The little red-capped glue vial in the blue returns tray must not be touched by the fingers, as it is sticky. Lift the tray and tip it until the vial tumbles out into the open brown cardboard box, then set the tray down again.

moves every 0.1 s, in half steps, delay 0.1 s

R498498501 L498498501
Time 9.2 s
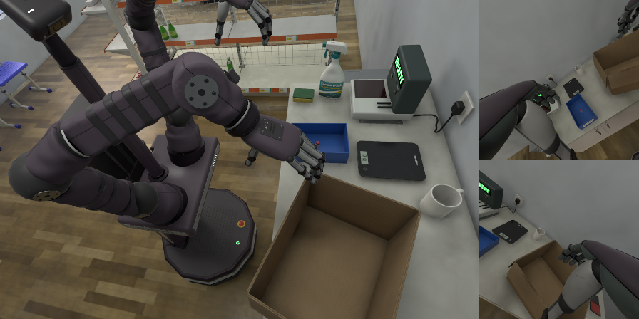C554 R502616327500600500598500480114t515476637i521609641m504609641r487610636l472611618e388590317 L484597418500600500402500519114t515524637i521391641m504391641r487390636l472389618e400593474

hold
Le489496488
Le480494481
Le475494475
L497500499e476494474
Le476494474
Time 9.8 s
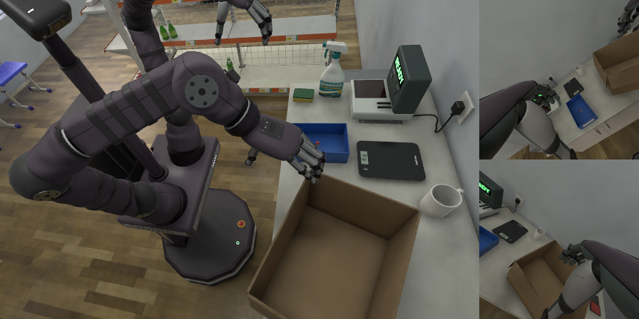C554 R502616327500600500598500481114t515476637i521609641m504609641r487610636l472611618e389590317 L484597418500600500402500519114t515524637i521391641m504391641r487390636l472389618e397593472

Le475494473
Le477494472
Le478494469
Le476494465
Le477494463
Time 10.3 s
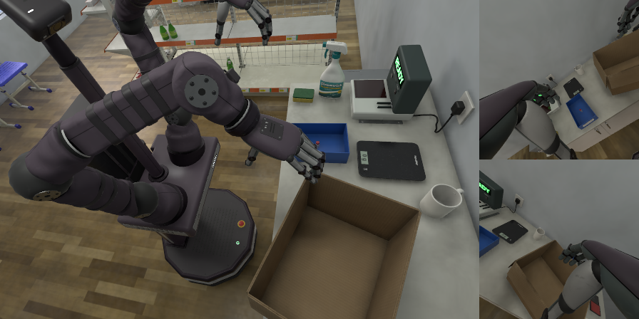C554 R502616327500600500598500481114t515476637i521609641m504609641r487610636l472611618e389590317 L484597418500600500402500519114t515524637i521391641m504391641r487390636l472389618e392591466

Le477494460
Le476494458
Le476494454
L498498501e477496451
Le479498447
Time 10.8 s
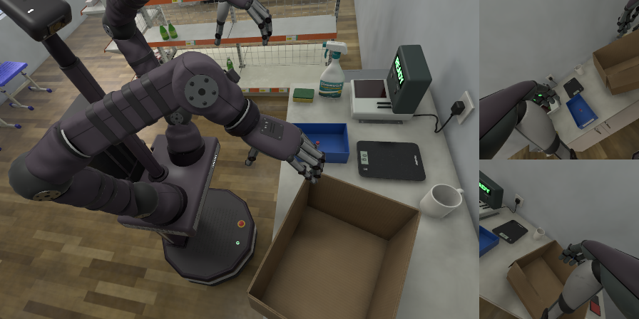C554 R502616327500600500598500481114t515476637i521609641m504609641r487610636l472611618e389590317 L484597418500600500402500519114t515524637i521391641m504391641r487390636l472389618e387590457

Le481498446
Le484498443
Le484498440
Le488500438
Le490502437
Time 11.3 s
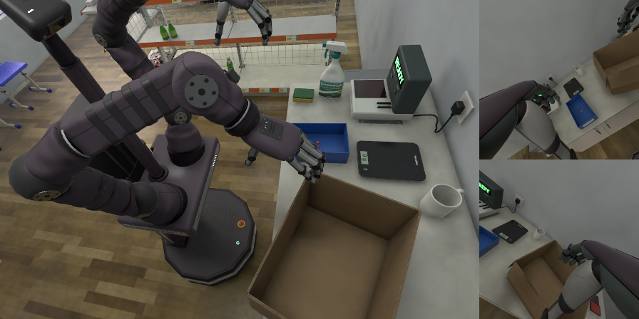C554 R502616327500600500598500481114t515476637i521609641m504609641r487610636l472611618e389590317 L484597418500600500402500519114t515524637i521391641m504391641r487390636l472389618e383589445

Le493504435
Le497504433
Le501506433
Le504506434
Le508508433
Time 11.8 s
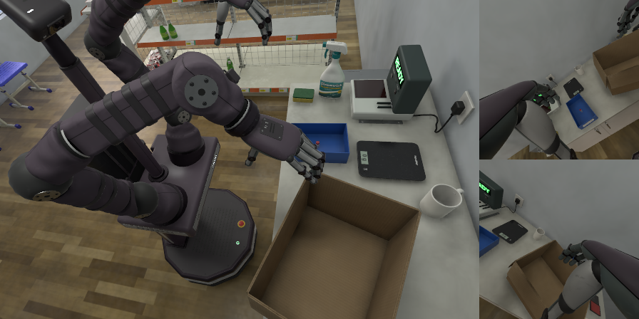C554 R502616327500600500598500480114t515476637i521609641m504609641r487610636l472611618e388590317 L484597418500600500402500519114t515524637i521391641m504391641r487390636l472389618e382590431

L501502502t500495502i500506500m500506500r500506500l501504502e510508437
R496500500 L507518501497500499500t500489502i500512500m500512500r500512500l501510503e504508454
L519538501494500497500t500489502i500512500m500512500r500512500l500510502e497506474
R490498499 L535566501490502494500t500488500i500512500m500512500r500512500l500512500
R486498499 L547590499488502491500t500488500i500512500m500512500r500512500l500510499
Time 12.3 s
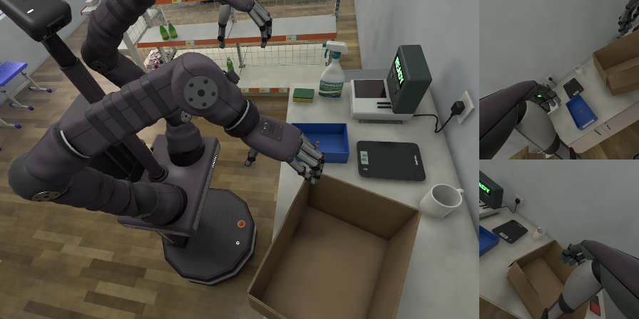C554 R501616326500600500598500481114t515476637i521609641m504609641r487610636l472611618e388590317 L486600418500600499402501520097t515514640i521402641m504402640r488401636l473399621e383592419

R480498497 L555606499485502490500t500489500i500512500m500512500r500512500l500511500
R477500497 L555612496485502490500t500492500i500505500m500506500r500506500l500506500e497500506
R475498496 L555614499482502489500t500490500i500506499m500503499r500506500l500507500e502496512
R475500496 L554614497484502488500t500497500i500504500m500504500l500504500e508494518
R472498495 L552616498481502488500i500501500m500501500e514490529
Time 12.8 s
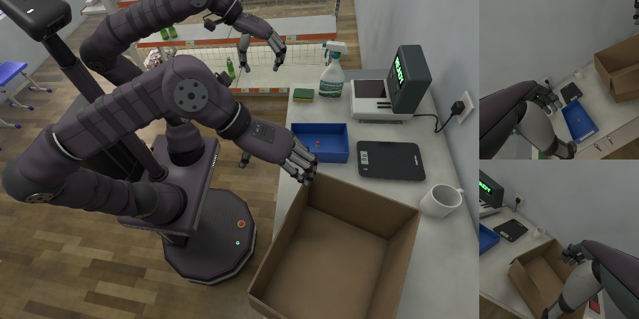C554 R497616326500600500598500481114t515476637i521609641m504609641r487610636l472611618e384590316 L498622417506599488403509521066t515497640i521417640m504416640r488416636l473414621e382592420

R470498496 L549618498481504488500t501485499i500509499m500505499
R469498494 L546620499481504488500t500499500i500501500m500502500
R469498494 L544620500481504488500t500492500i500506500m500504500
R469498494 L541620500480502486500t499508500i500496501m500499501
R472500495 L538620502479502487500
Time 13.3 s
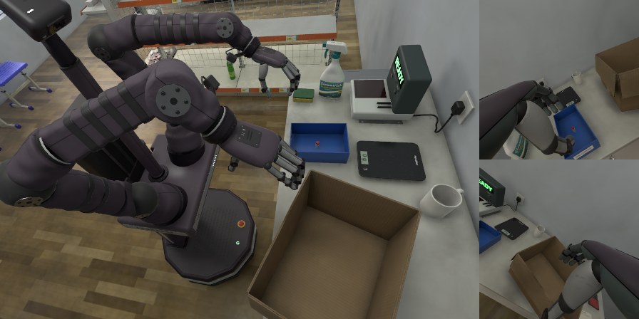C554 R491616324500600500598500481114t515476637i521609641m504609641r487610636l472611618e379591315 L509647415514596475404520522053t515490640i521423640m504421640r488419636l473416621e388589431

R475498496 L531612501479502487500
R480500497 L523602501481504488500e578504626
R483498498 L518594499482504489500e580512613
R485498497 L512586500485502490500e578516594
R487498498 L509578500486502492500e574518571
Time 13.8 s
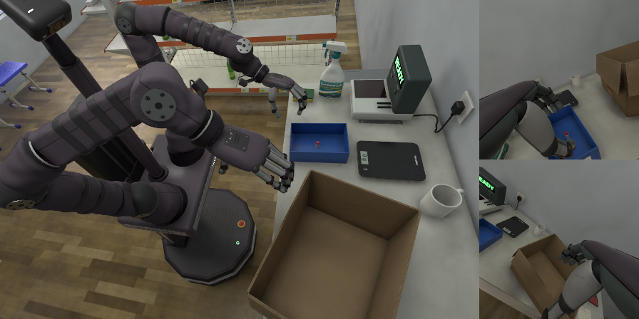C554 R487616323500600500598500481114t515476637i521609641m504609641r487610636l472611618e374592314 L516670415522589461407532520061t515496640i521420641m504420641r488419636l473416621e402588456

R490498499 L507570501486502492500
R490500499 L507564501486504492500
R492498498 L506558503485502490500
R492498498 L505548504488502491500
hold
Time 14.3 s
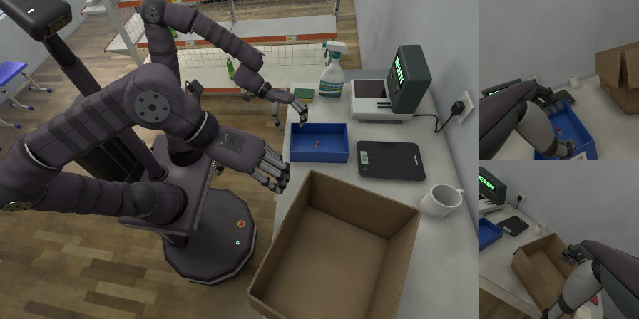C554 R485616323500600500598500481114t515476637i521609641m504609641r487610636l472611618e372593314 L518686414526583451410539518061t515496640i521420641m504420641r488419636l473416621e418591468

hold
hold
L497500499
R498500501
hold
L497508499t500489500i500511500m500511500r500511500l500510500
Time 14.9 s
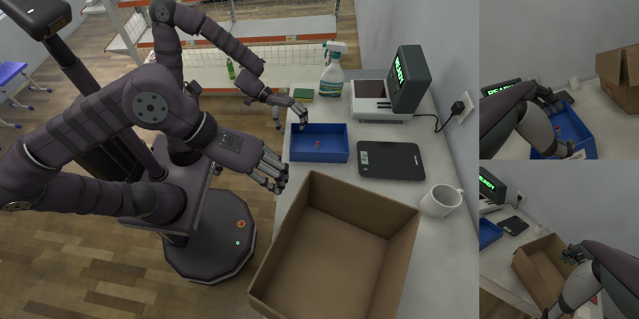C554 R484616322500600500598500481114t515476637i521609641m504609641r487610636l472611618e372593314 L519690415528581448411542517061t515496640i521420641m504420641r488419636l473416621e423593470

L496526498t500488500i500512500m500512500r500512500l500511500
L495552496i500512500m500512500r500512500l500511500
L498576497t500496500m500505500r500505500l500505500
L501590497t500498500m500503500r500503500l500504500
L503590498t500506500i500502500
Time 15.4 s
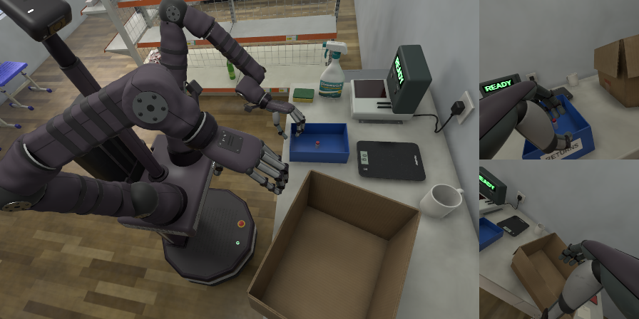C554 R484616323500600500598500481114t515476637i521609641m504609641r487610636l472611618e372593314 L518699414528581448411542517034t515483640i521435641m504434641r488433636l473430621e429595473

L506578499t501491498i500508498m500504499
L506562499t501495499i500502499m500501499
L504542500t500497500i500497500m500499500
L502522499
hold
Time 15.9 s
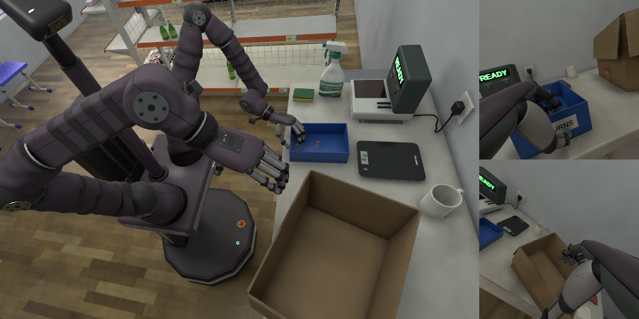C554 R484616323500600500598500481114t515476637i521609641m504609641r487610636l472611618e372593314 L520714414528581448411542517029t515480639i521436640m504436640r488434636l473431621e446605478

hold
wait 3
L497496499
hold
hold
hold
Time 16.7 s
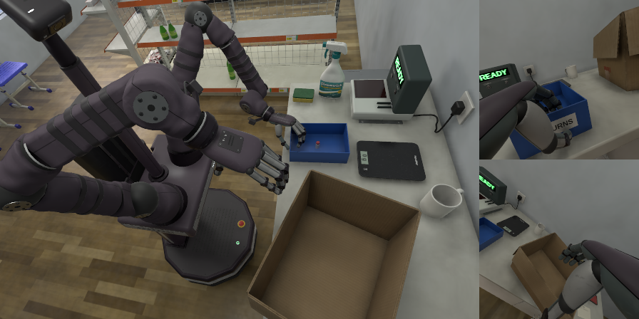C554 R484616323500600500598500481114t515476637i521609641m504609641r487610636l472611618e372593314 L520714413528581448411542517031t515481639i521435640m504435640r488434636l473431621e447605479

Lt500496500i500504500m500504500r500505500l500505500
Lm500505500
Lt500500501i500504500m500505500r500505500l500506500
Lt500502500i500504500m500505500r500505500l500506500
Li500504500m500505500r500505500l500506500
Li500505500m500505500r500505500l500506500
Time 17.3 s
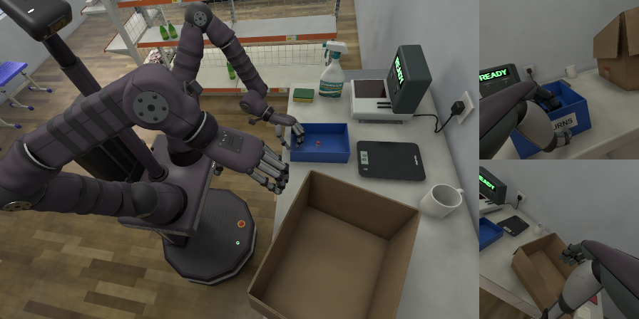C554 R484616323500600500598500481114t515476637i521609641m504609641r487610636l472611618e372593314 L520714413528581448411542517023t515480640i521441640m504442640r488442636l473440621e447605479

Li500505500m500505500r500505500l500506500
Li500505500m500505500r500505500l500506500
Li500505500m500505500r500505500l500506500
Li500505500m500505500r500505500
Li500505500m500505500r500504500
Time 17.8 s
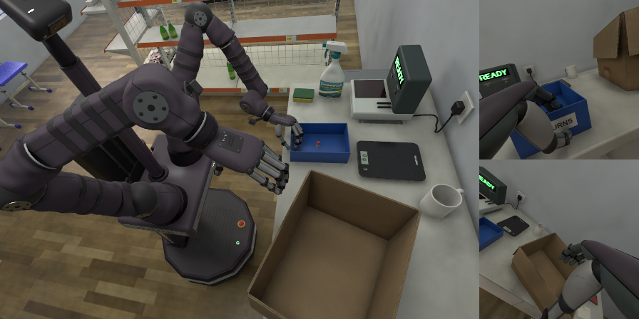C554 R484616323500600500598500481114t515476637i521609641m504609641r487610636l472611618e372593314 L520714413528581448411542517015t515480640i521449641m504451641r487450636l473450621e447605479

Lt500497500i500501500m499500500r500503500
Lt500491499i500502499m500501499
Lt500494500i500502500m500501500
Li500501500m500501500r500504500l500504500
Lt501491498i499505498m500503499
